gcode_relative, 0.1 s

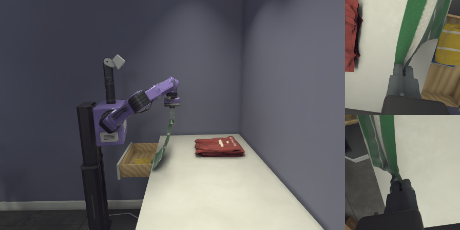R 444 -148 1142, 0 3 -100, 99 -14 -1, 2. L 478 86 1109, -1 -3 -100, -99 15 1, 2. Base. Camera 283 -1547 1456, 11 97 -21, 99 -12 -3

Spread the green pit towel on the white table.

T1 G91 G1 X11.3 Y-1.5 Z-12.6 A0.0 B0.0 C0.0 S5.4
T2 G91 G1 X10.7 Y-1.8 Z-12.4 A0.3 B-0.8 C0.0 S1.0
